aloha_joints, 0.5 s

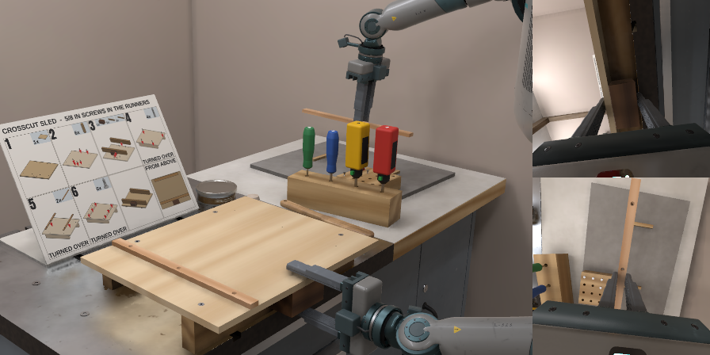R joints 58 94 -82 84 -89 61 24, 401 -776 169, 9 -7 -99, -54 -84 1, 17. L joints -23 -7 -12 98 -70 25 146, 464 -28 43, 85 -53 0, 0 0 -100, 70. Torso joints 910. Base. Camera 310 1064 624, 18 -93 -32, -98 -19 1
[-0.409, -0.129, -0.210, 1.711, -1.219, 0.429, 2.542, 0.54, 1.017, 1.635, -1.423, 1.473, -1.554, 1.071, 0.421, 0.14, 0.910, 0.000, 0.000, 0.000]

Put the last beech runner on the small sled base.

[-0.408, -0.128, -0.212, 1.712, -1.221, 0.426, 2.545, 0.54, 1.092, 1.661, -1.231, 1.870, -1.648, 1.350, 0.792, 0.00, 0.910, 0.000, 0.000, 0.000]
